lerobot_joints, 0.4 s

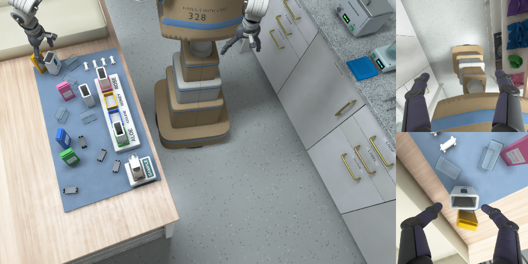R joints 42 118 -75 82 -64 25 83, 71 -716 134, 0 0 -100, 94 -35 0, 77, tips 0 -47 146, 0 46 146. L joints 138 10 -97 114 -70 43 -70, 270 85 310, 0 0 -100, 0 -100 0, 126, tips 0 75 146, 0 -74 147. Torso joints 541. Base. Camera 993 -308 1269, -38 15 -91, 17 98 10
{"right_j1.pos": 42.3, "right_j2.pos": 118.0, "right_j3.pos": -74.6, "right_j4.pos": 81.6, "right_j5.pos": -63.5, "right_j6.pos": 24.5, "right_j7.pos": 82.8, "right_grip.pos": 61, "right_thumb_x.pos": 0.0, "right_thumb_y.pos": -47.2, "right_thumb_z.pos": 145.6, "right_index_x.pos": 0.0, "right_index_y.pos": 46.5, "right_index_z.pos": 146.5, "left_j1.pos": 138.5, "left_j2.pos": 9.7, "left_j3.pos": -96.6, "left_j4.pos": 114.0, "left_j5.pos": -69.5, "left_j6.pos": 43.3, "left_j7.pos": -70.4, "left_grip.pos": 100, "left_thumb_x.pos": 0.0, "left_thumb_y.pos": 74.6, "left_thumb_z.pos": 146.0, "left_index_x.pos": 0.0, "left_index_y.pos": -74.0, "left_index_z.pos": 146.6, "t1.pos": 541.5, "forward.pos": 0.0, "left.pos": 0.0, "turn_left.pos": 0.0}

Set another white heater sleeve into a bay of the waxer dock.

{"right_j1.pos": 44.3, "right_j2.pos": 115.1, "right_j3.pos": -79.5, "right_j4.pos": 81.3, "right_j5.pos": -59.5, "right_j6.pos": 22.5, "right_j7.pos": 84.1, "right_grip.pos": 50, "right_thumb_x.pos": 0.0, "right_thumb_y.pos": -39.2, "right_thumb_z.pos": 145.6, "right_index_x.pos": 0.0, "right_index_y.pos": 38.3, "right_index_z.pos": 146.5, "left_j1.pos": 138.5, "left_j2.pos": 9.8, "left_j3.pos": -96.6, "left_j4.pos": 114.1, "left_j5.pos": -69.5, "left_j6.pos": 43.3, "left_j7.pos": -70.3, "left_grip.pos": 100, "left_thumb_x.pos": 0.0, "left_thumb_y.pos": 74.6, "left_thumb_z.pos": 146.0, "left_index_x.pos": 0.0, "left_index_y.pos": -74.0, "left_index_z.pos": 146.6, "t1.pos": 541.4, "forward.pos": 0.0, "left.pos": 0.0, "turn_left.pos": 0.0}
